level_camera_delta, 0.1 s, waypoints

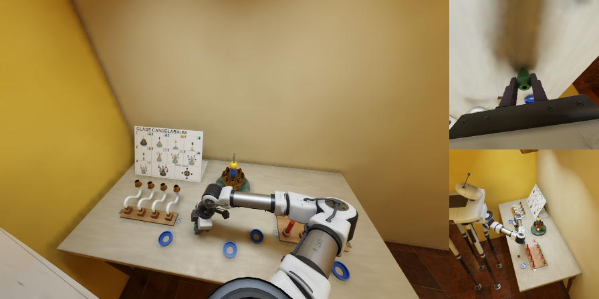R -118 666 302, -34 94 -8, 22 0 -98, 27. Base. Camera 1482, 0 62 79, 100 0 0

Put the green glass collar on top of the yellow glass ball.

R521438526500500500473 B500500500
